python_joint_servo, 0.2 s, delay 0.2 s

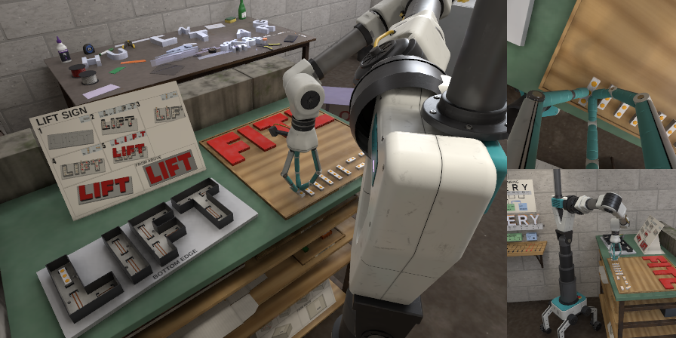R joints 50 110 -83 134 -104 58 -23, 194 -408 903, 0 0 -100, -63 -78 -1, 4, tips 0 -12 199, 5 5 197, -5 5 198. Torso joints 434. Base. Camera 98 352 1549, 23 -76 -60, -96 -27 -3
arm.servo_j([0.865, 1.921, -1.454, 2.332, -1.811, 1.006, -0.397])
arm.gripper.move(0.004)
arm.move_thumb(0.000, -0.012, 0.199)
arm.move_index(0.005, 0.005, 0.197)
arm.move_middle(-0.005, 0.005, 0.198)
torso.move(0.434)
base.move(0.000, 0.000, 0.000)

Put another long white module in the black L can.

arm.servo_j([0.880, 1.928, -1.409, 2.353, -1.774, 1.052, -0.394])
arm.gripper.move(0.000)
arm.move_thumb(0.000, -0.005, 0.197)
arm.move_index(0.001, 0.000, 0.195)
arm.move_middle(0.000, 0.000, 0.196)
